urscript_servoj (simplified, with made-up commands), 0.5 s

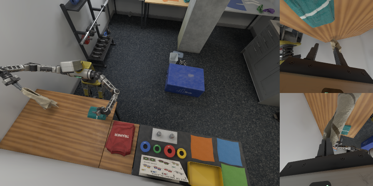R joints 141 51 -99 54 -48 101 -82, 469 -325 1360, 39 58 -72, -86 -5 -50, 3. L joints 43 55 -24 79 -60 101 -102, 442 280 1003, -10 -85 -52, 87 -33 37, 50. Torso joints 401. Base. Camera 859 855 2361, -48 -6 -87, -17 98 2
right: servoj([2.4563, 0.8881, -1.7253, 0.9462, -0.8303, 1.7566, -1.4290])
right: rq_move(249)
left: servoj([0.7506, 0.9574, -0.4202, 1.3784, -1.0462, 1.7577, -1.7801])
left: rq_move(138)
set_torso([0.401])
set_base([0.000, 0.000, 0.0000])

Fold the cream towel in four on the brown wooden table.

right: servoj([2.5118, 0.8189, -1.7185, 0.9787, -0.7322, 1.6667, -1.1331])
right: rq_move(255)
left: servoj([0.7257, 0.9247, -0.4173, 1.3862, -0.9832, 1.6911, -1.6348])
set_torso([0.402])
